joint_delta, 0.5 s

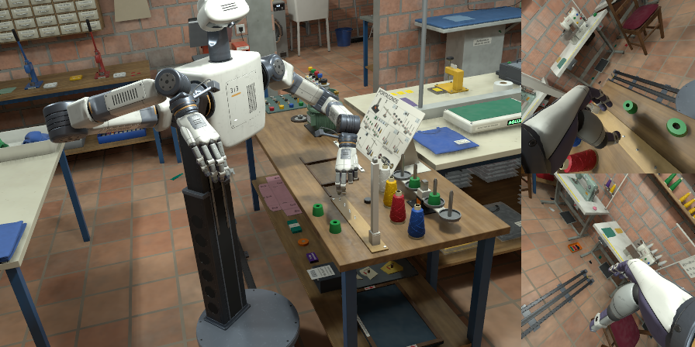R joints 65 110 -38 134 -91 79 -132, 359 -420 475, 0 0 -100, 96 -29 0, 96, tips 15 -12 123, 21 106 124, 4 106 125, -13 107 122, -28 104 102. L joints 16 54 -38 122 65 -60 -23, 396 167 148, 0 1 -100, -39 92 1, 51, tips 15 -14 124, 24 -80 126, 6 -80 126, -10 -41 66, -21 -39 60. Torso joints 829. Base. Camera 1143 -1187 976, -57 69 -44, 80 59 -10

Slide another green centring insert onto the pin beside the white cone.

Rt500500500 L380559442514523605310501t500500500i500500500r500500500l500500500 B500500500
